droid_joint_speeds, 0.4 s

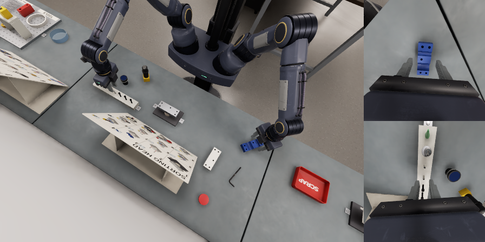R joints 1 41 -4 72 -19 66 -96, 572 -275 934, 0 0 -100, -99 -17 0, 24. L joints 2 33 -43 88 7 54 98, 435 471 903, 0 0 -100, 65 76 0, 62. Torso joints 493. Base. Camera 838 204 1648, -37 -13 -92, -50 86 9

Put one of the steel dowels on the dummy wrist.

[0.05, 0.10, 0.00, 0.05, -0.02, -0.15, -0.02, 0.78, 0.00, 0.00, 0.00, 0.00, 0.00, 0.00, 0.00, 0.44, 0.000, 0.000, 0.000, 0.000]
